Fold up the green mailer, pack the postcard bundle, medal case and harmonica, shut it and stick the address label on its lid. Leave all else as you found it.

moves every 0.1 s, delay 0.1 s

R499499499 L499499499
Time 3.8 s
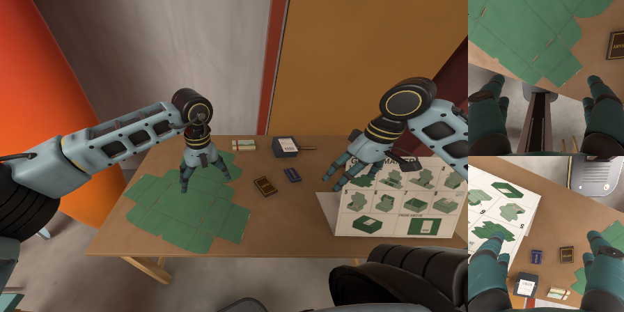C542 R583585329500600500407500464112t519434631i519566631m481566631r481434631e621563271 L479591332500600500593500536111t519566631i519434631m481434631r481566631e422546282 E479542

R499497499 L499497499
R499491499e500492500 L500492498e501492500
R500483498e500484500 L500484498e501484500
R500475498e500477501 L500475498e501477500
R499470498e500475503 L499470498e502474500
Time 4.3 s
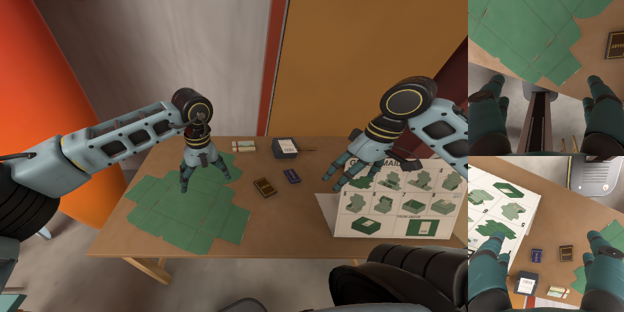C542 R583584329500600500407500464112t519434631i519566631m481566631r481434631e621563272 L479591331500600500593500536111t519566631i519434631m481434631r481566631e422547282 E479542

R499472499e500476503 L499471499e502476500
R499477499e500479501 L499477499e501479501
R500477499e500477500 L500478499e501478501
R500475498e500474500 L500475498e501475501
R499473498e500473500 L499473498e501473500
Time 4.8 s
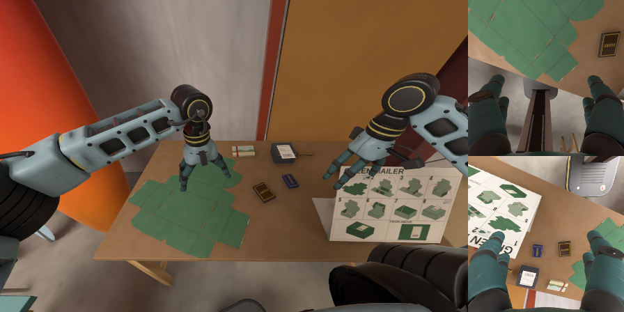C542 R583583329500600500407500464112t519434631i519566631m481566631r481434631e621564272 L479589332500600500593500536111t519566631i519434631m481434631r481566631e422547282 E479542

R499474498e500475500 L499474498e501475500
R499474498e500475501 L499474499e501475500
R499475499e500476500 L499476499e501476501
R500478499e500475498 L500479499e501477501
R500485499e500479497 L500485498e500483500
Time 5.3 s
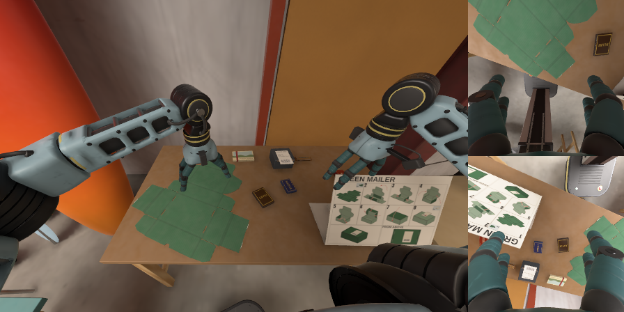C542 R582583329500600500407500464112t519434631i519566631m481566631r481434631e621563272 L479589332500600500593500536111t519566631i519434631m481434631r481566631e422547282 E479542

Le500490500
R499497498
L499499499
hold
hold
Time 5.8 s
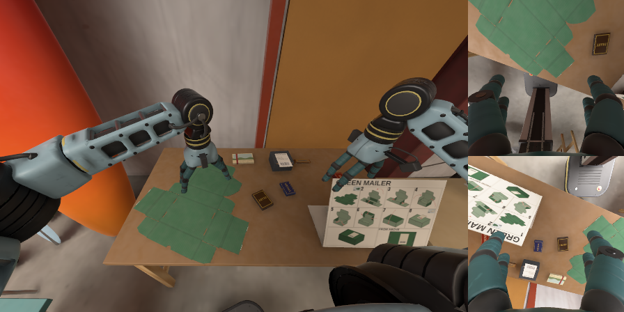C542 R583585329500600500407500464112t519434631i519566631m481566631r481434631e621563271 L479591332500600500593500536111t519566631i519434631m481434631r481566631e422546282 E479542

hold
B501501498
B506506489
B514513476
B522521462
B529527451
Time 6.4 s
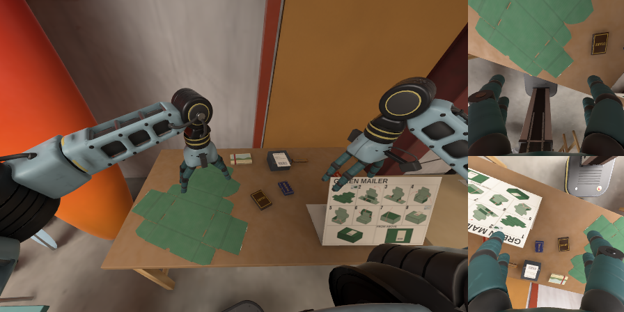C542 R582585329500600500407500464112t519434631i519566631m481566631r481434631e620563273 L479591332500600500593500536111t519566631i519434631m481434631r481566631e420547283 E479542

B536532441
B541536433
B544539427
B546540423
B546540423
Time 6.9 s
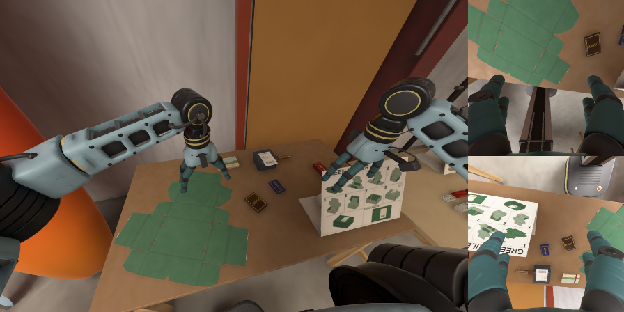C542 R582585329500600500407500464112t519434631i519566631m481566631r481434631e621563272 L479591332500600500593500536111t519566631i519434631m481434631r481566631e422547282 E479542

B545539425
B542536430
B537533437
B531529447
B525523458
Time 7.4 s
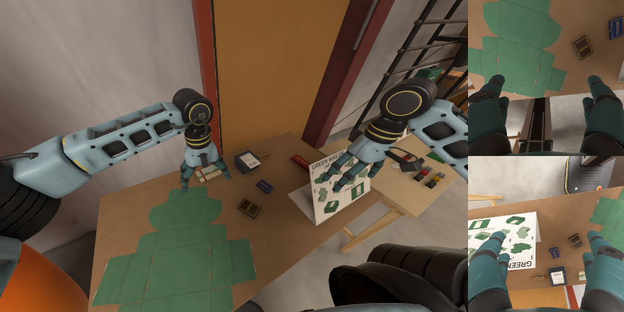C542 R583585329500600500407500464112t519434631i519566631m481566631r481434631e622563271 L480591332500600500593500536111t519566631i519434631m481434631r481566631e423546282 E479542

B518516470
B509509484
hold
hold
hold
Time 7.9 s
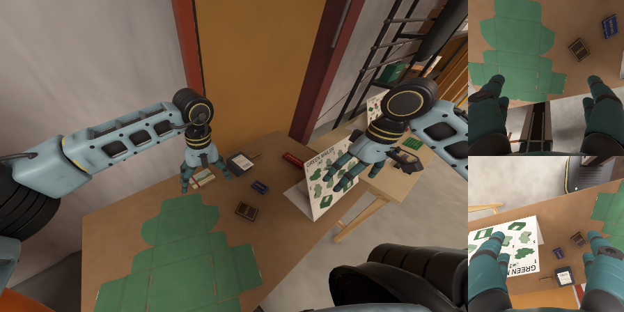C542 R583585328500600500407500464112t519434631i519566631m481566631r481434631e622563270 L480591331500600500593500536111t519566631i519434631m481434631r481566631e423546281 E479542

hold
hold
E502501
E519509
E548524
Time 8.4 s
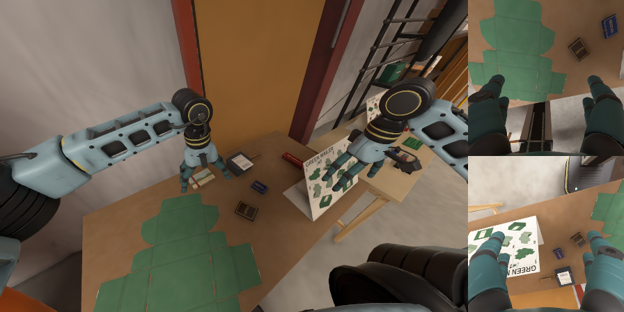C542 R583585328500600500407500464112t519434631i519566631m481566631r481434631e621563271 L479591332500600500593500536111t519566631i519434631m481434631r481566631e422546282 E479542

E580539
E600549
E600548
E578538
hold
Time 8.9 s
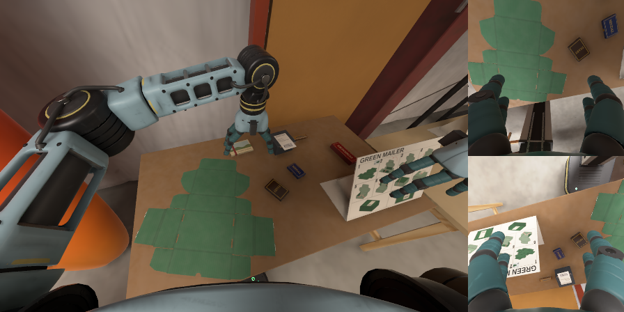C553 R612582294500600500400500501112t519434631i519566631m481566631r481434631e626560226 L517588335500600500600500499111t519566631i519434631m481434631r481566631e445544310 E501553

L499499498
hold
hold
hold
hold
hold
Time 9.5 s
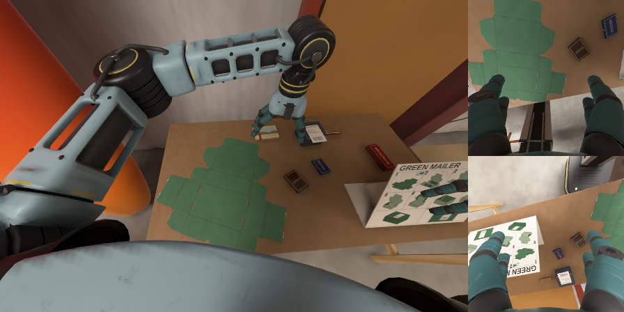C557 R619581276500600500402500517112t519434631i519566631m481566631r481434631e623559207 L532587332500600500599500483111t519566631i519434631m481434631r481566631e457543319 E510557

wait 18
L499500499
L501502495498500498500
L506505489495500495500
L512509480490499491500
L519512471484498486500
L525512462478497481500
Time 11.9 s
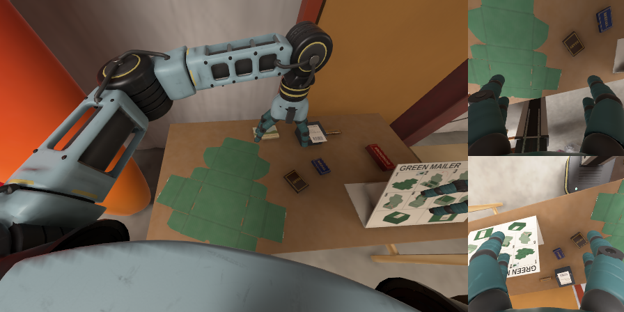C557 R619581276500600500402500517112t519434631i519566631m481566631r481434631e623559207 L536590328506600493598492484111t519566631i519434631m481434631r481566631e457545319 E510557

L529509454472495477500
L532502448467492474500
L533492446461488472500e489555495
L532479449455484470500e486564489
L527466458449480469500
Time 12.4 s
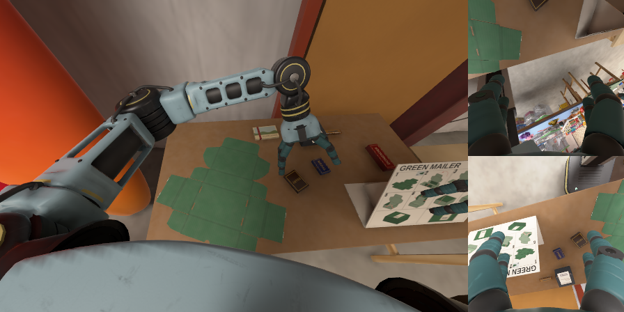C557 R619581276500600500402500517112t519434631i519566631m481566631r481434631e623559207 L550590306542578454590456506111t519566631i519434631m481434631r481566631e454561320 E510557

L520454473444476470500
L510447493439473471500
L498446515435471473500e475570458
L483452539432468474500e473569448
L468466560429467477500e471565439
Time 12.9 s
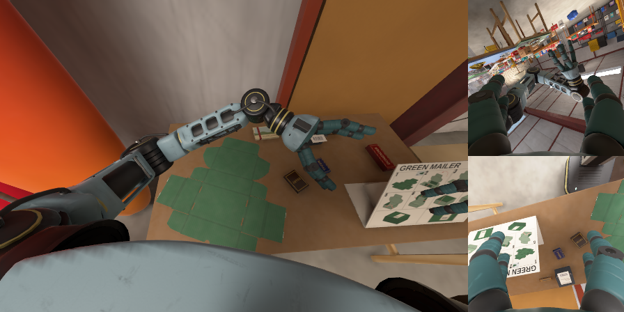C557 R619581276500600500402500517112t519434631i519566631m481566631r481434631e623559207 L558569300582502443553461575111t519566631i519434631m481434631r481566631e445589310 E510557

L452485576427466479500e469557432
L437509585427466481500e469548425
L424534586427466483500e468538420
L414557578429467485500e469528417
L406575564432468487500
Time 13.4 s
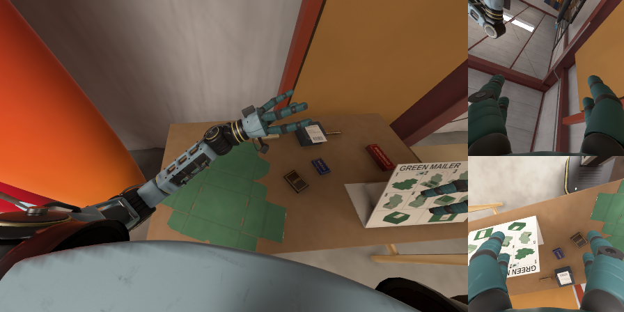C557 R619581276500600500402500517112t519434631i519566631m481566631r481434631e623559207 L535567335586453520507549587111t519566631i519434631m481434631r481566631e430612282 E510557

L402588546435468489500
L401595527439469491500
L402597508443469493500
L405595492447469496500
L410589478452471498500
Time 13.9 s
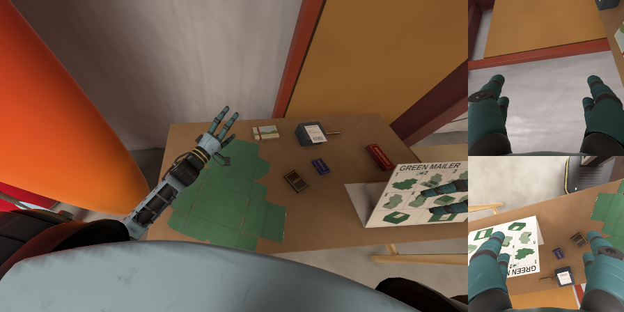C557 R620581276500600500402500517112t519434631i519566631m481566631r481434631e623559208 L493606352557494582494599512111t519566631i519434631m481434631r481566631e416614250 E510557

L417579468457473500500
L426567461462475501500e485476454
L436555458467478503500
L446544459472481503500
L456534464477485503500
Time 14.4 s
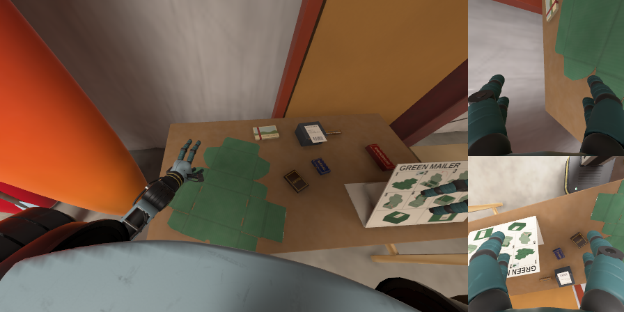C557 R620581277500600500402500517112t519434631i519566631m481566631r481434631e624559208 L460638338526546585500588453111t519566631i519434631m481434631r481566631e407604227 E510557

L467524471483488503500
L477516479488492502500
L487509487
L493504494497498501500
hold
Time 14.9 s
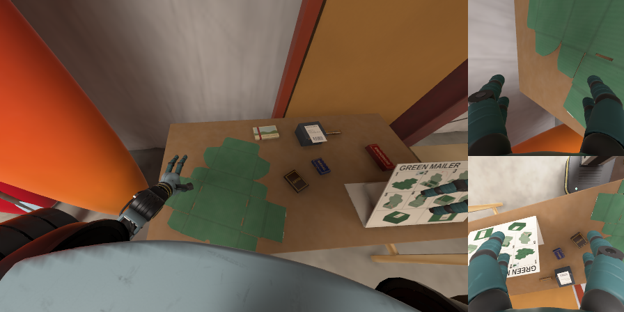C557 R620581277500600500402500517112t519434631i519566631m481566631r481434631e624559208 L448646328513563577505577436111t519566631i519434631m481434631r481566631e405598220 E510557

hold
L500500500
hold
R499500499
R500503499500502501500
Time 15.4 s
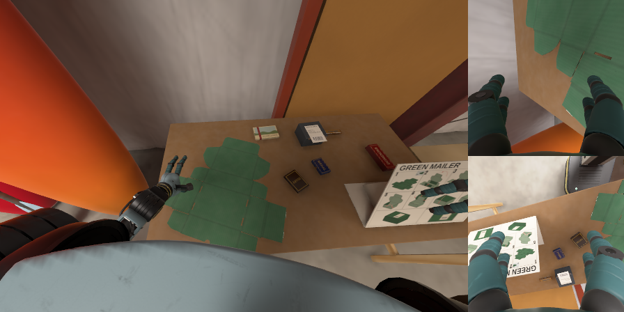C557 R620581277500600500402500517112t519434631i519566631m481566631r481434631e623559208 L448647328513563576505577436111t519566631i519434631m481434631r481566631e405598219 E510557

R501508498499504502500
R503515498499508503500e497510496
R504523497498511505500e496517497 Le497499502
R503531497498514507500e494523497
R500540498497516509500e493527498
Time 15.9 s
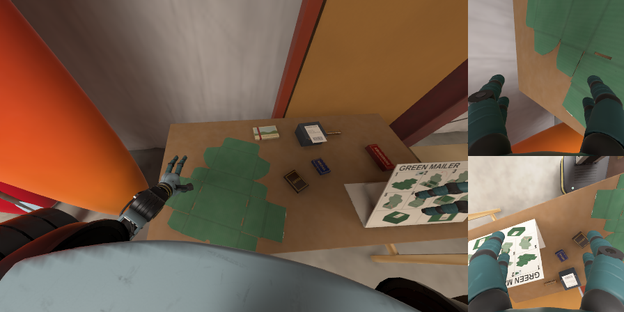C557 R621587276495600499404496527112t519434631i519566631m481566631r481434631e623562207 L448647328513563577505577436111t519566631i519434631m481434631r481566631e405598220 E510557

R495547500496517510500e491532499
R488555503495517511500e489538502
R479559508494516513500e487542507
R468563513494514513500e485545513
R456563519493512513500e483546518
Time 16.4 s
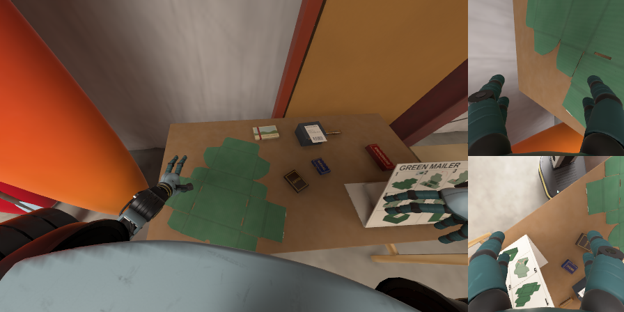C557 R616610277477597494415483551112t519434631i519566631m481566631r481434631e619576207 L448647328513563576505577436111t519566631i519434631m481434631r481566631e404598220 E510557

R445560524493509513500e481546524
R436555528493505512500e480544530
R430548531494501510500e479540535
R426540531495498507500e479535537
R426531529497496505500
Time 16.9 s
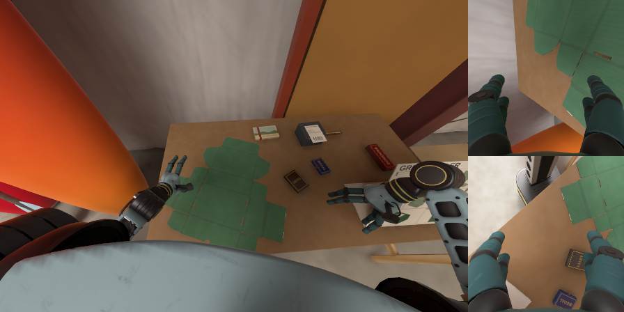C557 R591634288460591485424477561112t519434631i519566631m481566631r481434631e611595219 L448647328513563576505577436111t519566631i519434631m481434631r481566631e405598220 E510557

R429524525498494503500
R435517520499493502500e482518534
R444512516499493500500e485512531
R455508512500494499500e489508525
R467505508501495499500e491505519
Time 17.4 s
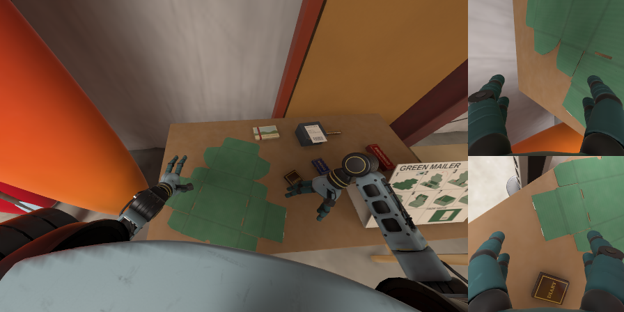C557 R563644297460589477419477554112t519434631i519566631m481566631r481434631e603605235 L448647328513563576505577436111t519566631i519434631m481434631r481566631e405598220 E510557

R479503504e495503511
R489501502
R496500500
hold
hold
hold
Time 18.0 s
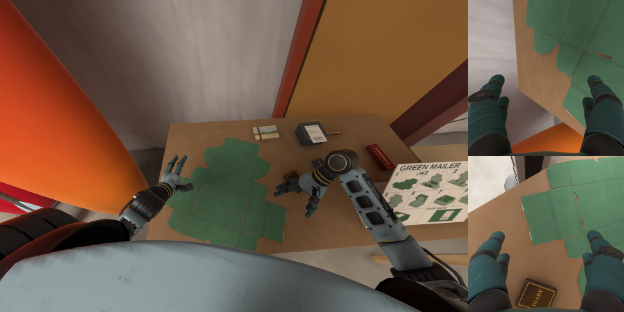C557 R556645299461589477417478551112t519434631i519566631m481566631r481434631e601606240 L448647328513563576505577436111t519566631i519434631m481434631r481566631e405597220 E510557

hold
hold
R500499499
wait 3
R483502502503498497500t500509500i500491500m500491500r500509500e500498508 L506505484498500502500t500491500i500510500m500510500r500491500
R466505504506496493500t500512500i500488500m500488500r500512500e494501516 L512510470497500504500t500488500i500512500m500512500r500488500
R452507506508495491500t500511500i500489500m500489500r500511500 L517514458496500505500t500489500i500511500m500511500r500489500
R449507506509495490500t500510499i500490499m500490499r500510499 L518514456496500506500t500489500i500511500m500511500r500489500
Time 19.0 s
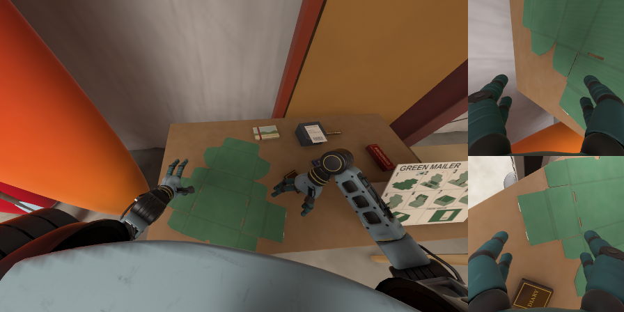C557 R551646300465591478415479549101t519442632i519559632m481559632r481441632e600606242 L449648323511565575503576435101t519558632i519441632m481441632r481559632e407597216 E510557

R448506506509495491500t500503501i500496501m500496501r500504501 L518515455495501506500t500489499i500511500m500511500r500489500
R449506507508494490500t500511501i500483501m500483501r500517501 L519515456495501506500t500489495i500511497m500511497r500489497
R449506507508494490500t500503500i500496500m500496500r500504500 L518515456496501506500t500488488i500511491m500511491r500489491
R449507508508494490500t500512500i500483500m500483500r500517500 L518514457496501505500t500484483i500514485m500514485r500486485
R449507507508494490500t500498499i500503499m500503499r500497499 L516514459496500505500t500487485i500515483m500515483r500485483e525480476
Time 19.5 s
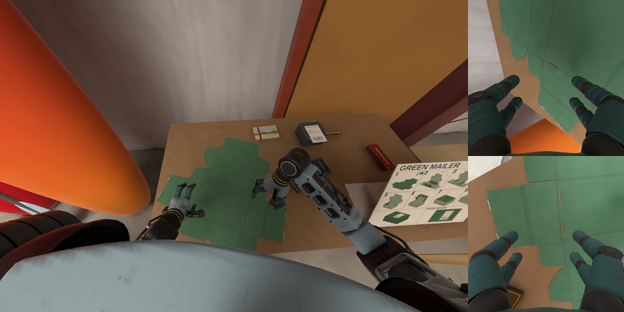C557 R529649303481597487409487540073t519455632i519544632m481544632r481456632e588610253 L457655305506570571496571430067t519541626i519457629m481457629r481543629e419591202 E510557

R450507507508494491500t500496499i500505499m500505499r500495499 L514514461496500504500t500498498i500505498m500505498r500495498e510483485
R453509506507495491500t500494499 L511513463497500503500t500495499i500510496m500510496r500490496e489488496
R457511505506496492500 L509513465498501502500t500499500i500501499m500501499r500499499e475493505
R464515503505497494500 L506512468t500492495i500510494m500510494r500490494e471496510
R470518502504497496500 L504512470t500489493i500515491m500515491r500484491e474497511
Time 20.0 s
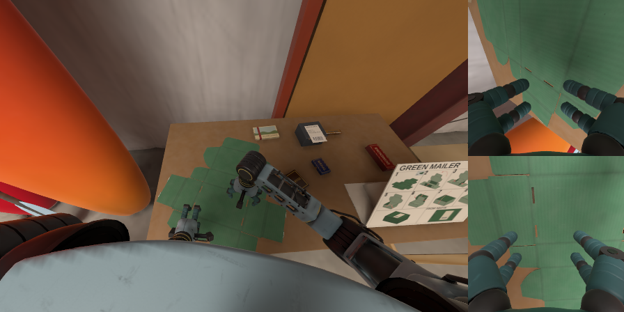C557 R509653307496600496405498531078t519452631i519547631m481547631r481453631e571611264 L463661288502574567491567427039t519528615i519472617m481472617r481528617e422584197 E510557

R478521500 L503511472t500500499i500499499m500499499r500501499e478497510
R483523499 L502511472t500498497i500506494m500506494r500494494e482498509
R487525498 L502511473t500506501i500492499m500492499r500508499e486498507
R488525498 L502510474t500504501i500494500m500494500r500506500e489498505
R492517499 L501507482e494499504
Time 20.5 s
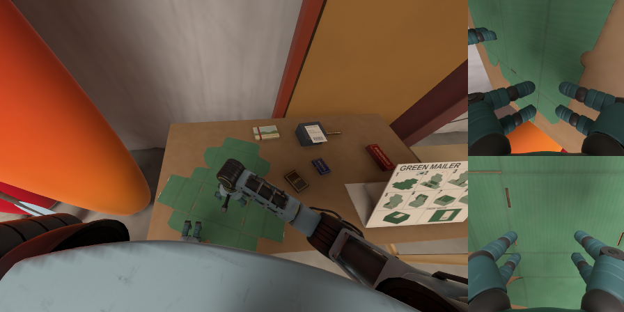C557 R499662307500600499404501529079t519452631i519547631m481548631r481452631e562611266 L464666275502574567491567427027t519523610i519479610m481479610r481520610e413583200 E510557

Lr500504501e497500502
Lt500501500
R501501499 L501500499499500501500
hold
hold
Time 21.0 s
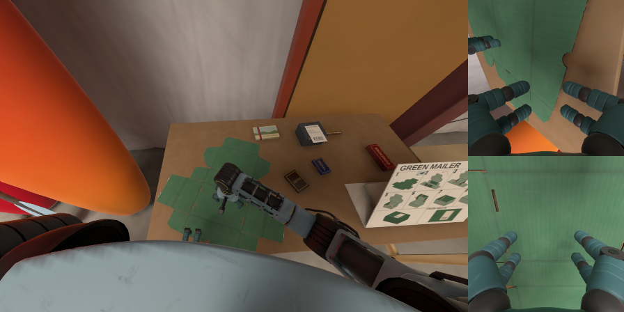C557 R496667307500600500404500529079t519452631i519547631m481548631r481452631e560612265 L465668271502574567491567426038t519527612i519473612m481473612r481528612e411582201 E510557

hold
R500507500 L500501500e497502504
R499514500 L500504501e494505507
R499517500 L499505501e493507510
R499516500 L499506501e493507510
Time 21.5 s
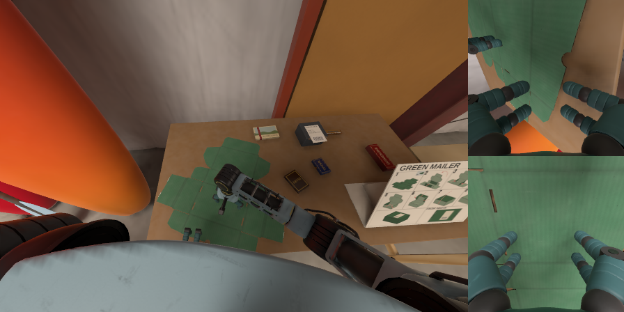C557 R496669307500600500404500529079t519452631i519547631m481548631r481452631e560612265 L465668271501574567490567426038t519527612i519473612m481473612r481528612e410583202 E510557

R500513500 L499506500e493507510
R500511500 L500505500e493506509
R501509499i500501500m500501500
L500502501
Rm500502500 L500501501
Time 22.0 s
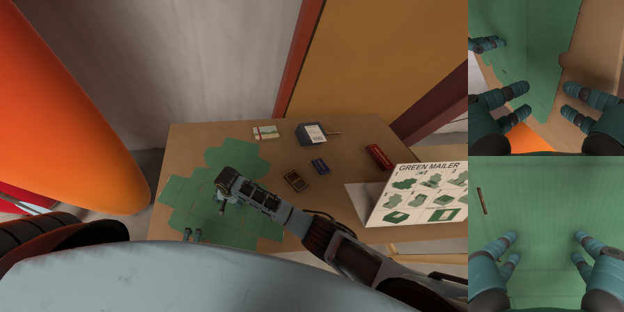C557 R496673308500600500404500529079t519452631i519547631m481547631r481452631e559612266 L464671272501574567490567426038t519527612i519473612m481473612r481528612e408586207 E510557

Ri500502500
hold
Rt500500501m500503500 L500500501
R501510499 L501503502
L501506504e497507507
R501511499i500503501 L502507506e496510511
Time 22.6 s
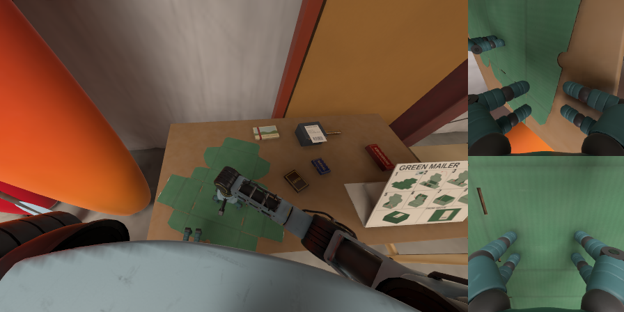C557 R496673308500600500404500529079t519452631i519547631m481547631r481452631e558612266 L464671272501574567490567426038t519527612i519473612m481473612r481528612e408587207 E510557

R501512499m500504501 L502507507e495510512
Rr500501501 L502505508e496509511
R501512498t500501501i500504500 L502503508e496508511
R501512497500499499500m500504500 L502501509e496507511
R501512497500498499500 L502501509500500499500e495506511
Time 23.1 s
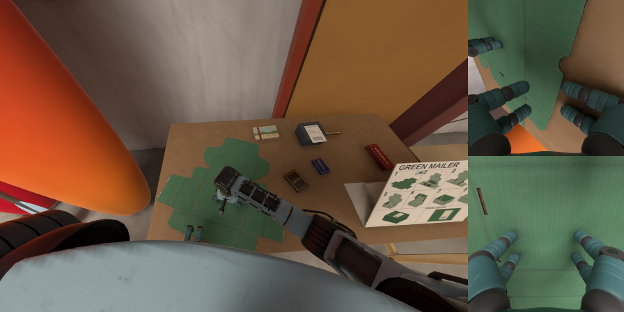C557 R495673308500600500404500529079t518452631i519547631m481547632r481452631e558612266 L465673275501574567490567426037t519526611i519473612m481473612r481528612e406591212 E510557

Ri500504500m500504500 L500500507500500495500t500502502e491501510
Rm500504500 L499498504500500491500e482498516
R501512497499499500500 L498498505499502485500t500502502e472492524
L498498505498504480500e467487529
Rr500501500 L498498506498507479500e465484534
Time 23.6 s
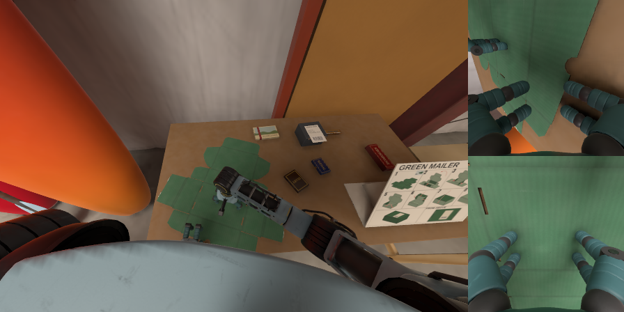C557 R495673308500600500404500527080t518452631i519549631m481548631r481452632e558612266 L465673276512575566497566425040t519529613i519473612m481473612r481527612e400590218 E510557

L499497506498510481500t500499499e469485537
Rt500502500i500497500m500497500r500504500 L501498506498515488500e474487536
Rt500506500i500490500m500491500r500509500 L502499506499519494500t500498498e480489533
L503500503500521498500
R501512498t500505501i500492501m500492501r500508501 L503500500500522500500
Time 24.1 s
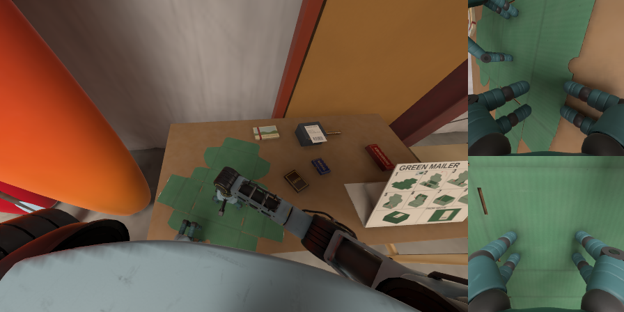C557 R495673308500600500404500527080t518452631i519548631m481548631r481452631e559612265 L465672276539572558496564423039t519528612i519473612m481473612r481527611e387584232 E510557

Rt500504501i500494501m500494501r500506501 L503499500501521502500r500501501
Ri500496501m500496501r500504501 L503497501502518504500
Rt500503500i500497500m500498500r500504500 L503495502505512507500r500501501
Ri500498500r500503500 L504492504508508511500
Rt500502500i500499500m500499500 L504490505509504513500
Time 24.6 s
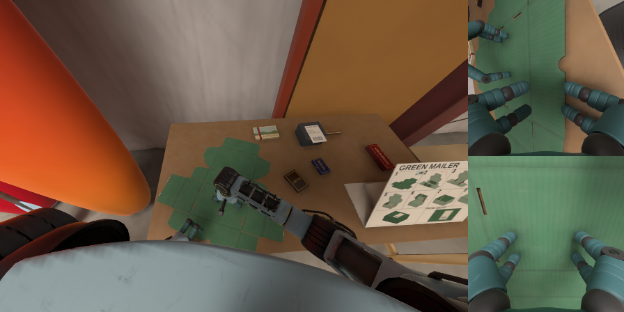C557 R495673308500600500404500527080t518451631i519547631m481547631r481452631e558612266 L467671275548573548473565429038t519527612i519473612m481473612r481530614e383581241 E510557

Ri500499501r500502501 L505489507510502514500r500498498
Rm500499501 L506490508508499512500r500497497
Ri500499501m500500501 L506492510506496509500r500496497
Rr500501501 L506496513504492504500r500495496
Ri500500501 L505500516502488502500r500495495
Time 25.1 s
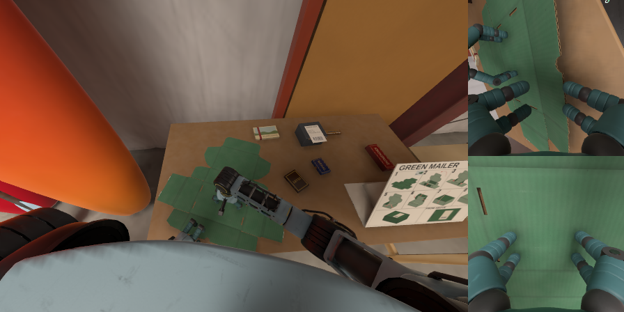C557 R496673308500600501404500528080t518451630i519547630m481547631r481452631e559612266 L467667277534575556463566434038t519527612i519473612m481473612r481531614e385584239 E510557

L505503519502483500500r500494495
L502505515500481500500r500499499
R503511499499501500500 L500503509500485500500r500501501
R503510500499502500500
hold
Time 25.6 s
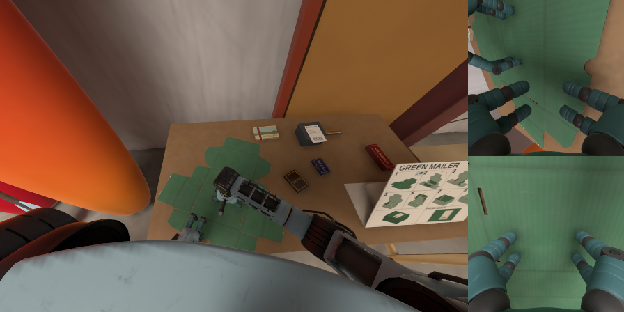C557 R495673308500600500404500528080t518452631i519548631m481547631r481452631e558612266 L468668282520575563478567429038t519527611i519473612m481473612r481526611e392590232 E510557

Lr500501501
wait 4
L502501502
hold
hold
hold
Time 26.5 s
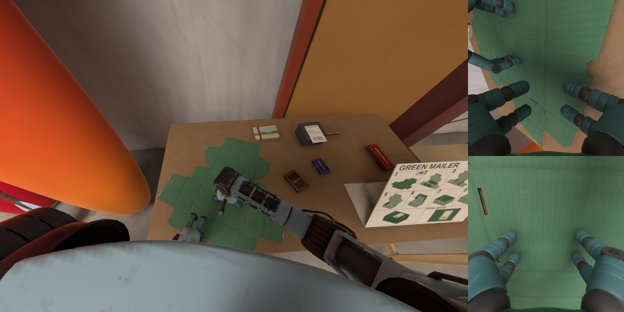C557 R495673308500600500404500528080t518452631i519548631m481547631r481452631e559612266 L468668283519575564479567428038t519527611i519473612m481473612r481528612e393591231 E510557

L497500492500495501500
L493500482501489503500e507500484
L490500473501485504500
L490500473501485504500
L493500481501489503500
L497500491
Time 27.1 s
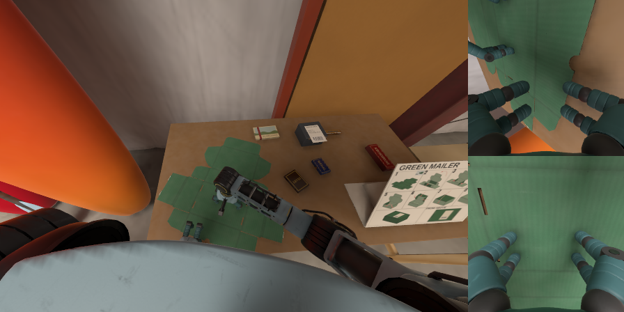C557 R495673308500600500404500528080t518452631i519548631m481547631r481452631e559612266 L465668275507574566487567427038t519527611i519473612m481473612r481528612e396591225 E510557

hold
hold
hold
R503510501499502500500 L501504502
R503511501499503500500 L501509503
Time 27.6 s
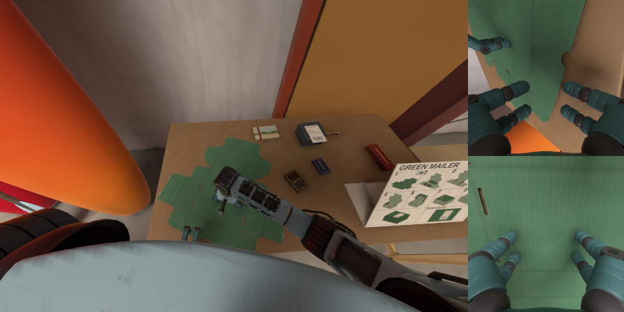C557 R495673308500600500404500528080t518452631i519548631m481547631r481452631e559612266 L464668273503574567489567427038t519527612i519473612m481473612r481528612e397591222 E510557

L501512504
L501512505
R503511501 L502510506
R503512501 L502508507
L503505508
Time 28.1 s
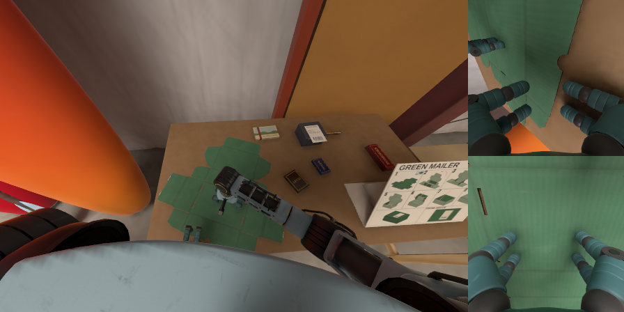C557 R495673308500600500404500529080t518451631i519548631m481548631r481452631e558612266 L464673274503574567489567427038t519527611i519473612m481473612r481528612e399593223 E510557

R502512500499501500500 L503503509
R502512499 L503502510t500501501
R502512499499500500500 L503501510
R502512498 L501500508499500496500t500502502
L500499507499500491500
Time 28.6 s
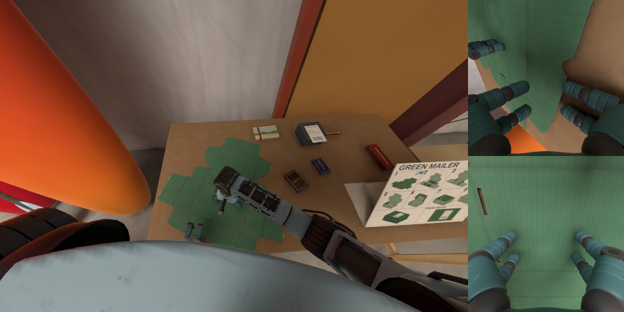C557 R495673308500600500404500528080t518451631i519548631m481548631r481452631e558612266 L465673276503575566489566426038t519527611i519473612m481473612r481528612e400594223 E510557

L499498507499501484500
L498498507499503480500
L499498508498506479500
L500498508498510482500
L502499508498514488500t500498499
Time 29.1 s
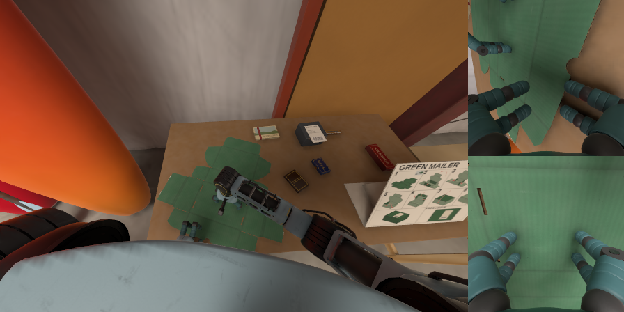C557 R495673308500600501404500528080t518451631i519548631m481547631r481452631e559612266 L465672277525573563501565424040t519530613i519473612m481473612r481527611e392588229 E510557

L503499508499518494500t500498498
L504500505499521498500t500497498
L503500503500522500500t500499500r500499500
L503499501502521501500t500498500i500504498m500504498r500496498
L503498502503517503500t500500499i500500499m500500499r500501501
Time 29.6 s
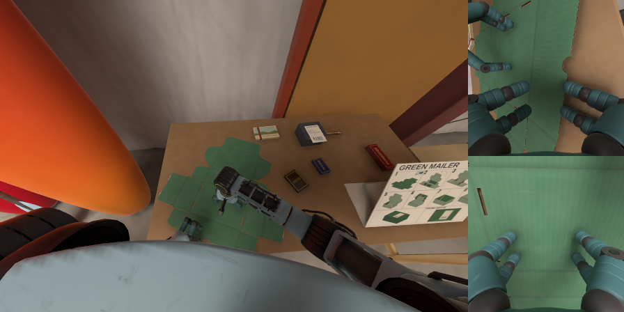C557 R495673308500600501404500528080t518451631i519548631m481548631r481452631e558612266 L466672277547572551485564424039t519528612i519473612m481473612r481527611e384582240 E510557

L504495503505512507500t500500499i500499500m500499500
L504493505507508511500
L505490506509504514500
L505490508510502514500r500498498
L506490508508499512500
